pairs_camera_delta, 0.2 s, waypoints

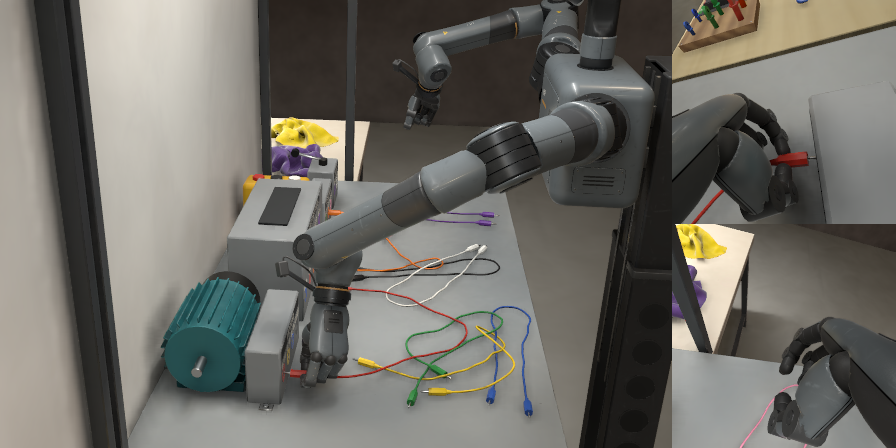R 194 -252 2184, -38 85 36, 39 -20 90, 10, tips 17 28 108, 26 64 109, 6 44 75, -13 40 67. L -51 266 1413, -32 82 47, -23 -55 80, 1, tips 18 -33 107, 25 -55 108, 6 -45 63, -14 -43 56. Base. Camera 847, 1 -92 -40

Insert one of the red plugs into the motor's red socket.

R: position x=+0 y=+0 z=+0 rotation rx=+0.3 ry=+0.2 rz=+0.2 grip=+1 thumb thumb_x=+0 thumb_y=+0 thumb_z=+0 index index_x=+0 index_y=+0 index_z=+0 middle middle_x=+0 middle_y=+0 middle_z=+0 ring ring_x=+0 ring_y=+1 ring_z=-1 | L: position x=-3 y=+0 z=+0 rotation rx=+0.0 ry=+0.6 rz=+0.0 grip=-1 thumb thumb_x=+4 thumb_y=-15 thumb_z=-7 index index_x=-1 index_y=+13 index_z=-8 middle middle_x=+0 middle_y=+0 middle_z=+0 ring ring_x=+0 ring_y=+0 ring_z=+1 | base forward=+0 left=+0 turn_left=+0.0
